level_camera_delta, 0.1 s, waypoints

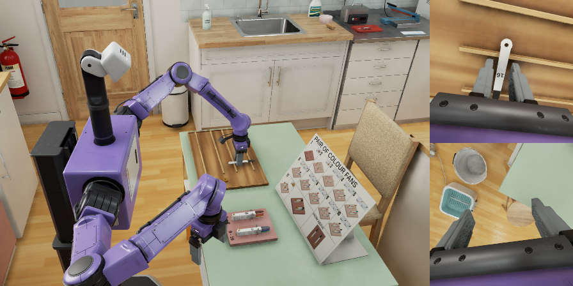R -8 858 739, 0 100 0, 66 0 75, 94. L 120 1082 1451, 0 100 0, -17 0 99, 28. Base. Camera 1910, 1 56 83, 100 -1 0

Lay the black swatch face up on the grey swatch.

R501500499499500501500 L499499499499499500472 B500500500
